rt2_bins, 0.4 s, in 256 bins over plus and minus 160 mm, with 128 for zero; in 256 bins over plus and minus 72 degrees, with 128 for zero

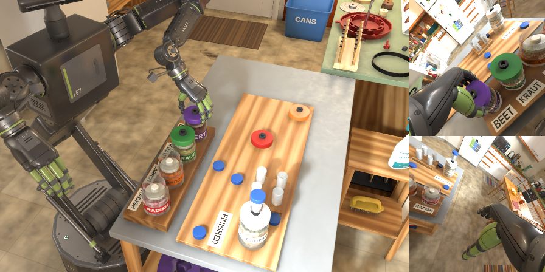R 359 -352 281, 0 0 -100, 100 0 0, 96, tips 15 -12 123, 21 106 124, 4 106 125, -13 107 122, -28 104 102. L 401 166 135, 1 0 -100, -100 -2 -1, 71, tips 15 -5 125, 21 -90 126, 4 -93 125, -12 -90 121, -27 -89 109. Base. Camera 1018 -668 991, -42 61 -68, 83 56 0

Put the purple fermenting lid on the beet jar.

0 128 128 128 128 128 128 0 128 128 128 128 128 128 128 128 128 128 128 128 128 128 128 124 130 128 128 128 67 106 127 130 129 128 126 128 128 127 127 127 128 128 128 128 128 128 128 128
